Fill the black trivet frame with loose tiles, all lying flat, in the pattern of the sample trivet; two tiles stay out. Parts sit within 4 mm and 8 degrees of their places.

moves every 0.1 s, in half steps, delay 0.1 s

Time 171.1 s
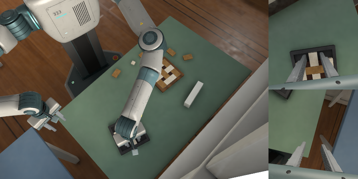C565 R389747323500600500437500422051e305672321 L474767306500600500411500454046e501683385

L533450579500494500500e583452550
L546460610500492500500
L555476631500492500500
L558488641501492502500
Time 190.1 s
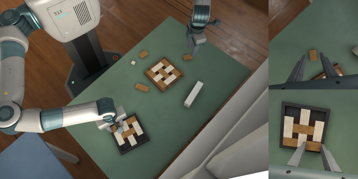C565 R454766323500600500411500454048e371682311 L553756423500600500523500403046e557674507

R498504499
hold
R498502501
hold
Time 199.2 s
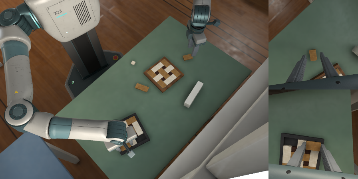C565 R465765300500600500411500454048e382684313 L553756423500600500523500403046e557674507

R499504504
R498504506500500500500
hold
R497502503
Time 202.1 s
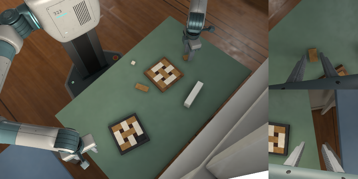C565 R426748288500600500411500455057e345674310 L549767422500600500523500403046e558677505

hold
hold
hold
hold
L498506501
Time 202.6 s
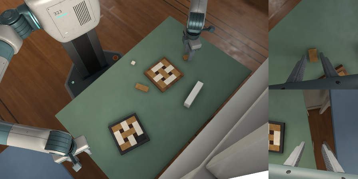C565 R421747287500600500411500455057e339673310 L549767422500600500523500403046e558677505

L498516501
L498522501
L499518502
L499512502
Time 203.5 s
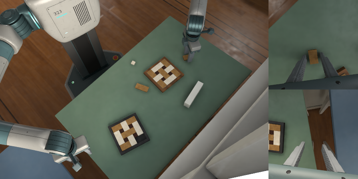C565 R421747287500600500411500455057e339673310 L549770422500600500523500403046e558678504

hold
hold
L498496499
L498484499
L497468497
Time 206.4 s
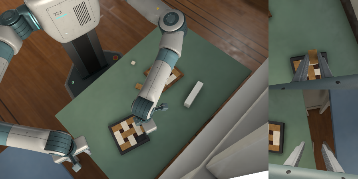C565 R421747287500600500411500455057e339673310 L488759318500600501544501410029e521673398

L469532449496496499500e436532456
L487530475
hold
L502508501
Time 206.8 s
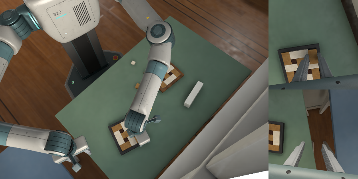C565 R421747287500600500411500455057e339673310 L483764310500600500546500411029e509678390

hold
hold
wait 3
L503498505
L505498506
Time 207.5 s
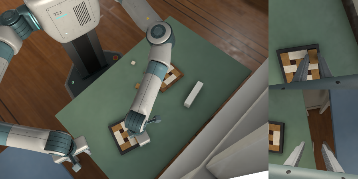C565 R421747287500600500411500455057e339673310 L483765309500600500546500411029e509679390

hold
L503498505
hold
hold
hold
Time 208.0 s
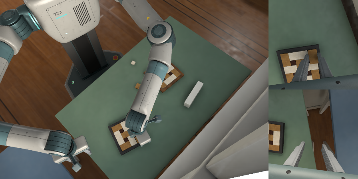C565 R421747287500600500411500455057e339673310 L484765310500600500546500411029e509679390

L501500504
L501504504
L499506504
L499506504
L494504505
L494502505
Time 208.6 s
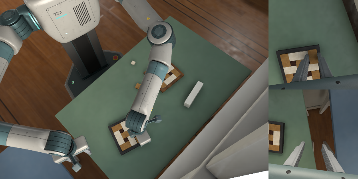C565 R421747287500600500411500455057e339673310 L484766310500600500546500411029e509680390

L497502503
L499502502
L501504502
hold
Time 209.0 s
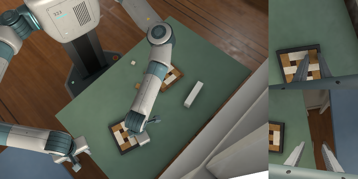C565 R421747287500600500411500455057e339673310 L483767310500600500546500411029e509680390

hold
hold
L499498504500500500510
L499498502500500500509
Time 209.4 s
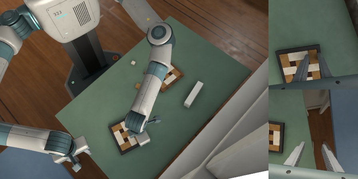C565 R421747287500600500411500455057e339673310 L483767310500600500546500411029e509681390

hold
hold
hold
L501486504
L503472505
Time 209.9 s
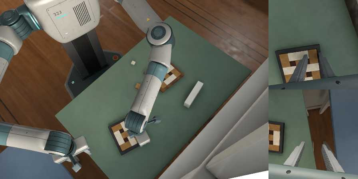C565 R421747287500600500411500455057e339673310 L483767310500600500546500411038e509681390

L519458520
L540452539e545470530
L565454561e570466550
L582454575e581460564
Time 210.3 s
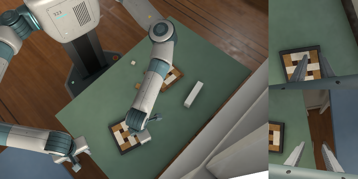C565 R421747287500600500411500455057e339673310 L485763312501600500546500411038e512677392

L592458584
L595460587
L595462587
L592462584
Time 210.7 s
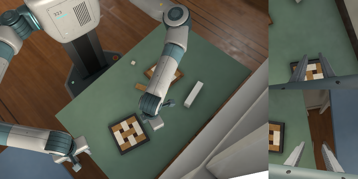C565 R421747287500600500411500455057e339673310 L499756324500600499546499411038e527671404

L578468574e557478569
L561474560e542484554
L539482539
L521490521
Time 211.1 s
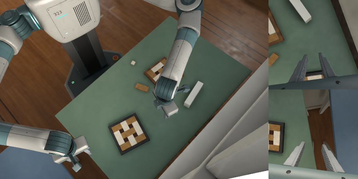C565 R421747287500600500411500455057e339673310 L512751336500600499546499411038e538667417

hold
hold
hold
hold
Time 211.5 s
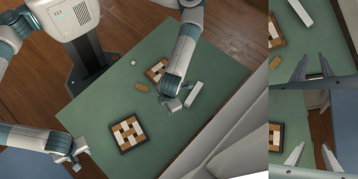C565 R421747287500600500411500455057e339673310 L515750338500600500546500411038e539666419

hold
hold
hold
hold
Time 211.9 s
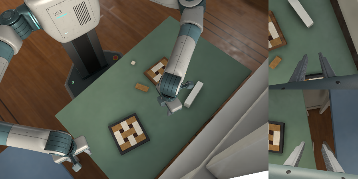C565 R421747287500600500411500455057e339673310 L515749339500600500546500411038e539666419

hold
hold
hold
hold
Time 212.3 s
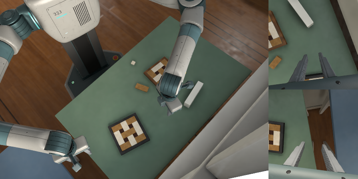C565 R421747287500600500411500455057e339673310 L515750338500600500546500411038e539666419

done
